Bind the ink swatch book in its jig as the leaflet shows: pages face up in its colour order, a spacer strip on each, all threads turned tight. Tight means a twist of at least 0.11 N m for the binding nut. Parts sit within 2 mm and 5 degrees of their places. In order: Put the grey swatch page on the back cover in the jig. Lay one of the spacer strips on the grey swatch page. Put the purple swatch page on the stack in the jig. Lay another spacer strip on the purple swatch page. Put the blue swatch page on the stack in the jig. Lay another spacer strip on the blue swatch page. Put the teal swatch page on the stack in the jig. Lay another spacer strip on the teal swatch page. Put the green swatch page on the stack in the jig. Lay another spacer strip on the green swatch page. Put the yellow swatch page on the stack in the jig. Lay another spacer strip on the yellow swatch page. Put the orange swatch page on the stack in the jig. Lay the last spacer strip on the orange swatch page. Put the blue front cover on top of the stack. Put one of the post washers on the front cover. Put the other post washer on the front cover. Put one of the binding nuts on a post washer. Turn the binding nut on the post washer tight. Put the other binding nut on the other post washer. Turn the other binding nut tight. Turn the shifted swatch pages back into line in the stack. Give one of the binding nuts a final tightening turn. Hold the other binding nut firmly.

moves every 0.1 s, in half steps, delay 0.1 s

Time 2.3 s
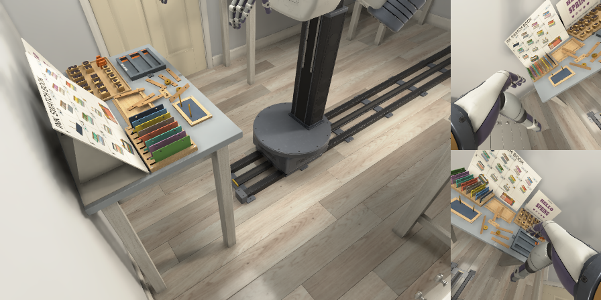C546 R450591539500600500416500446096t515488623i521606624m504606625r487607622l472604602e447576626 L510580459500600500584500554096t515512623i521394624m504394625r487393622l472396602e597574444

hold
B505500506
B516500520
B531500539
B542500554
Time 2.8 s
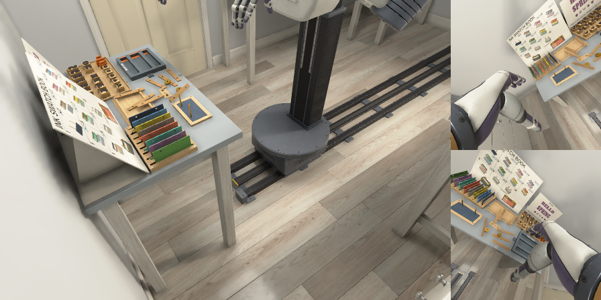C546 R448591530500600499419499442096t515488623i521606624m504606625r487607622l472604602e440576616 L512579453500600499581501558096t515512623i521394624m504394625r487393622l472396602e600574442

B548498562
B546496559
B538495549
B524496531
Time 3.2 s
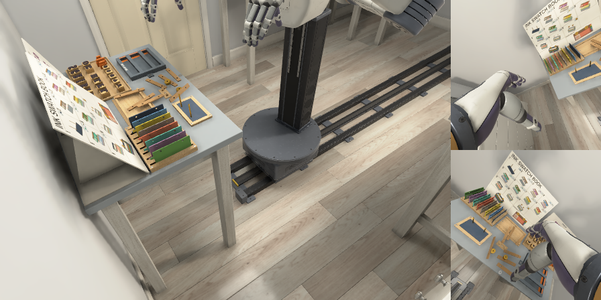C546 R442592499500600500429501429096t515488623i521606624m504606625r487607622l472604602e421576583 L518581433500600500571500571096t515512623i521394624m504394625r487393622l472396602e607574438

hold
hold
hold
hold
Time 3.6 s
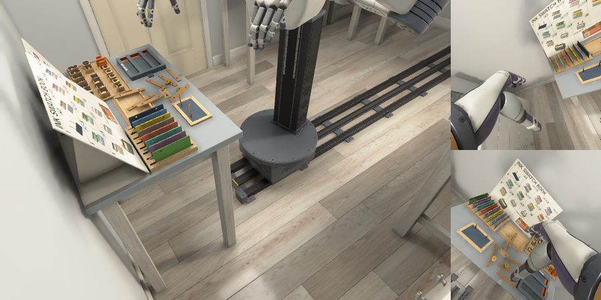C546 R442591496500600500431500428096t515488623i521606624m504606625r487607622l472604602e419576580 L520580433500600500569500572096t515512623i521394624m504394625r487393622l472396602e607574438

hold
hold
hold
hold
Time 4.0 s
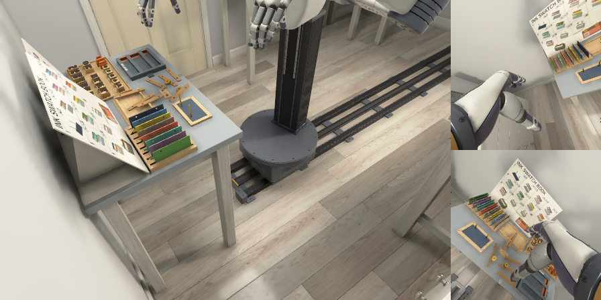C546 R442592496500600500431500428096t515488623i521606624m504606625r487607622l472604602e419576580 L519580432500600500569500572096t515512623i521394624m504394625r487393622l472396602e607574438

hold
hold
hold
hold
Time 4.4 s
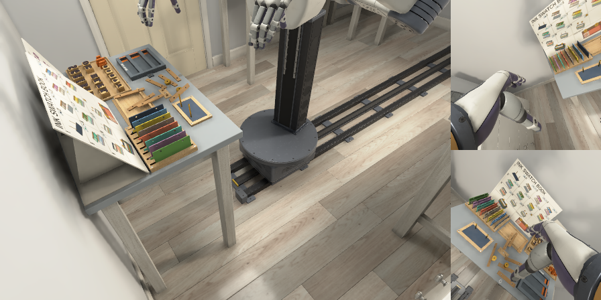C546 R442592496500600500431500428096t515488623i521606624m504606625r487607622l472604602e419576580 L519580432500600500569500572096t515512623i521394624m504394625r487393622l472396602e607574438

R504504500500500496500
R511508500499500492500
R517512499499498487500e500500504
R523516498499498483500e499500507
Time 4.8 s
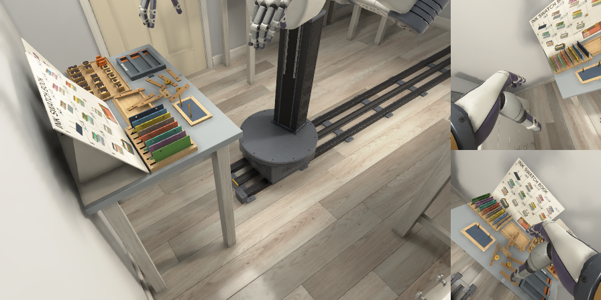C546 R444593496504600500431502428096t515488623i521606624m504606625r487607622l472604602e419576580 L519580432500600500569500572096t515512623i521394624m504394625r487393622l472396602e607574438

R530520499500498476500e499502507
R539522500500500471500e498500510
R544522500500502465500e497504512
R551522501500502461500e499504512
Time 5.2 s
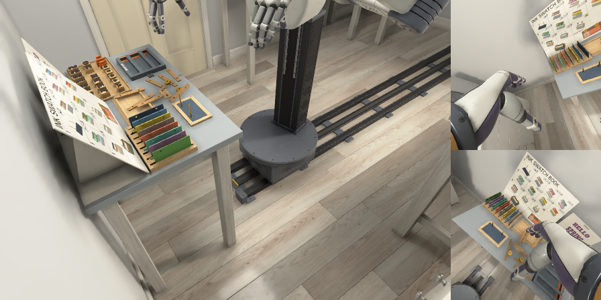C546 R451597496521598500433514427096t515488623i521606624m504606625r487607622l472604602e419576581 L519580432500600500569500572096t515512623i521394624m504394625r487393622l472396602e607574438

R557522505501504453500e498508514
R562520507503506448500e498504519
R569512506505510443500e497506517
R572508509509514437500e498508519
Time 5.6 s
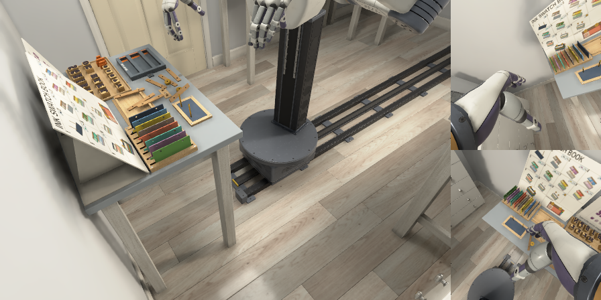C546 R466601497556583500440541431096t515488623i521606624m504606625r487607622l472604602e418578585 L519580432500600500569500572096t515512623i521394624m504394625r487393622l472396602e607574438

R572494509511518431500e499508516
R570486510513522428500e497510523
R567474507517526422500e497508523 Le500498500
R559466504522530418500e498510525 Le500500500
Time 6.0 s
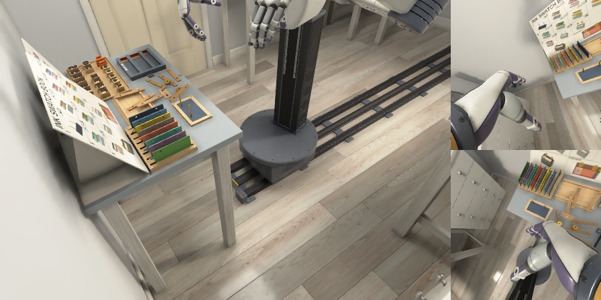C546 R483597499589545495460573445096t515488623i521606624m504606625r487607622l472604602e417579589 L519580432500600500569500572096t515512623i521394624m504394625r487393622l472396602e607574438

R547456496527534415500e498510525 Le500500500
R533448490532538411500e498510525
R516442482537540408500e498510525
R499438474541542407500e498508525
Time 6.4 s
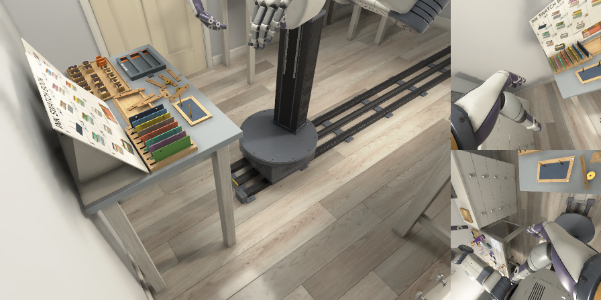C546 R490584496596490474502595469096t515488623i521606624m504606625r487607622l472604602e417581594 L519580432500600500569500572096t515512623i521394624m504394625r487393622l472396602e608573438

R480440465545544405500e499508522
R460444456547544406500e498506521
R442452450549544405500e499504518
R426464448553544404500e500506515
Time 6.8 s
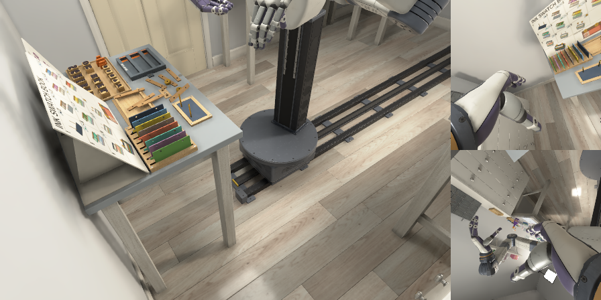C546 R482571486561451437557582491096t515488623i521606624m504606625r487607622l472604602e417582598 L519580432500600500569500572096t515512623i521394624m504394625r487393622l472396602e607574438

R412480448555544403500e500506515
R404502449557544404500e500506515
R400526453560542405500e500504513
R398546463559542403500e500504515
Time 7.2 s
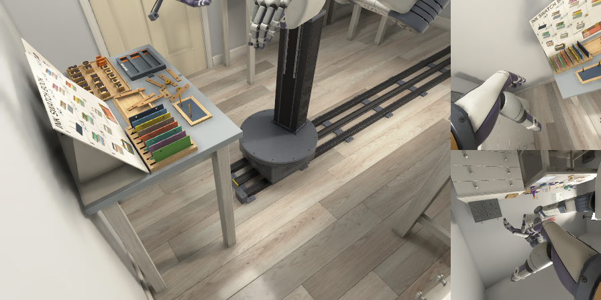C546 R462571475504462408595531491096t515488623i521606624m504606625r487607622l472604602e417583601 L519580432500600500569500572096t515512623i521394624m504394625r487393622l472396602e608573438

R400564473560542405500
R407574483559540407500
R420578493556538411500
R431578498553536414500
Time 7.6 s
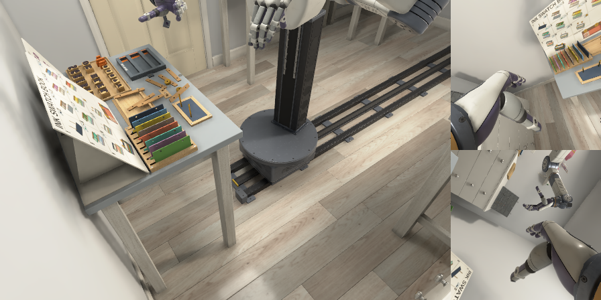C546 R441587470468514406591476465096t515488623i521606624m504606625r487607622l472604602e417583603 L519580432500600500569500572096t515512623i521394624m504394625r487393622l472396602e607574438

R444572503550534420500e500498504
R457564506546532427500e499500498
R470558511545528429500e499502498
R482550515542526433500
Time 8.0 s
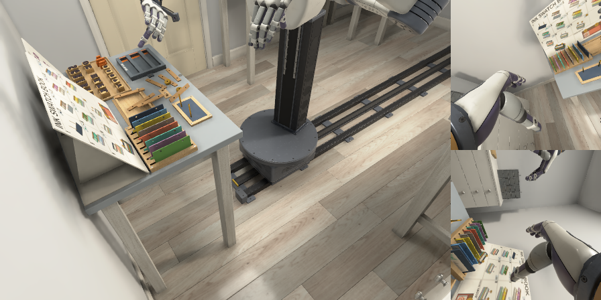C546 R432603472469561427559452435096t515488623i521606624m504606625r487607622l472604602e417583603 L519580432500600500569500572096t515512623i521394624m504394625r487393622l472396602e607574438

R492544517539522436500
R502540519536520440500
R510534522535518442500
R517526523533514448500
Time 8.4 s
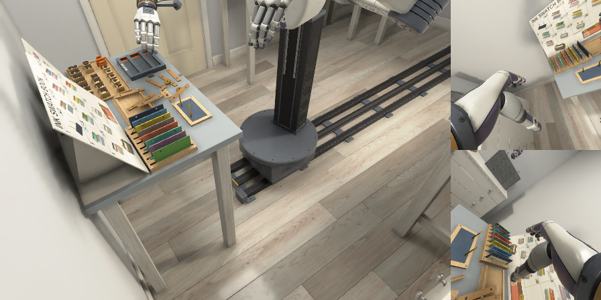C546 R432612477493587450526454415096t515488623i521606624m504606625r487607622l472604602e417582602 L519580432500600500569500572096t515512623i521394624m504394625r487393622l472396602e607574438

R521520521530512451500
R523514521528510456500
R524512520526506460500
R524506518524504465500
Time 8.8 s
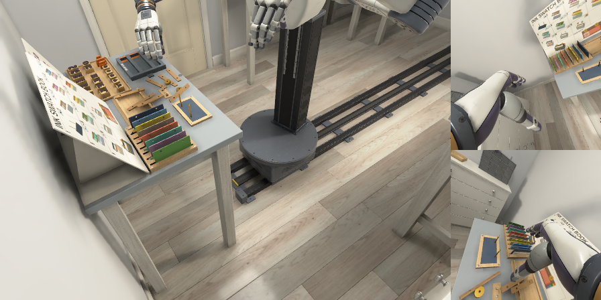C546 R438616482519593469507467406096t515488623i521606624m504606625r487607622l472604602e417582601 L519580432500600500569500572096t515512623i521394624m504394625r487393622l472396602e607574438

R521504517521504469500e498496496
R520500515517504475500e499494498
R517500512512502479500e498496501
R513498509510502482500
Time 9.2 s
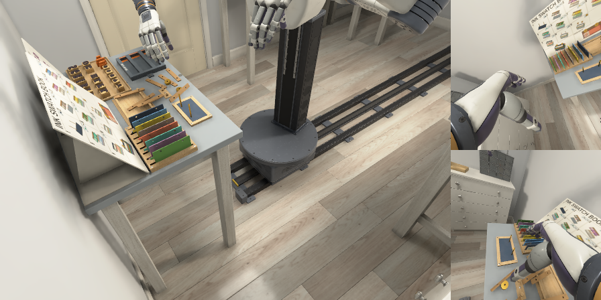C546 R443616486536591480499479402096t515488623i521606624m504606625r487607622l472604602e417582601 L519580432500600500569500572096t515512623i521394624m504394625r487393622l472396602e607574438

R508498507508502488500
R506498504506500493500
hold
hold
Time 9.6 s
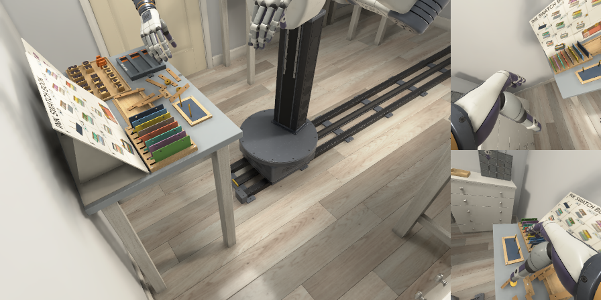C546 R445616487542589484498483402096t515488623i521606624m504606625r487607622l472604602e417582600 L519580432500600500569500572096t515512623i521394624m504394625r487393622l472396602e607574438

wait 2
Li501500500r500507501l500501500
Li502500500m501500500r500533498l502518507
Lm502500500r501561474l505549500
Li502500500r502554453l507562474
